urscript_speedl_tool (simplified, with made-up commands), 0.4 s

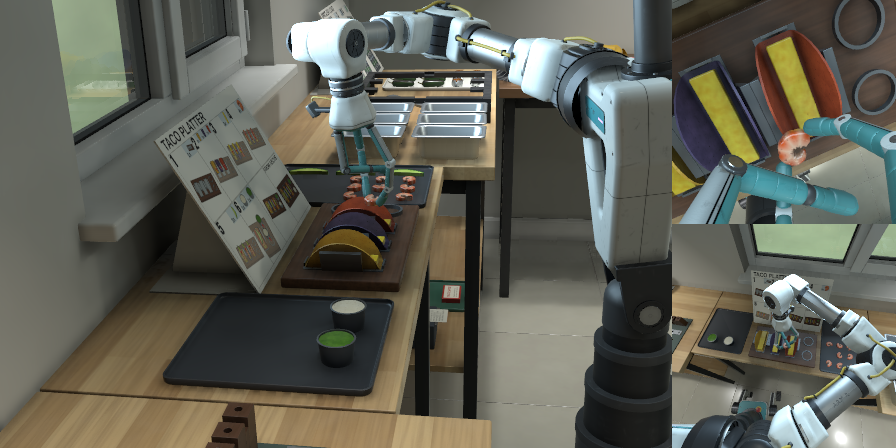R 35 520 1473, 14 99 8, 88 -16 45, 57, tips 0 53 154, 24 12 200, -21 12 200. Camera 614, -2 36 93, 100 4 0

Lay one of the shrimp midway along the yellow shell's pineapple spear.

speedl(in_tool([-0.148, -0.197, -0.029, 0.02, 0.24, -1.59]), a=5)
rq_move(176)
set_thumb([0.000, 0.000, 0.000])
set_index([0.000, 0.000, 0.000])
set_middle([0.000, 0.000, 0.000])
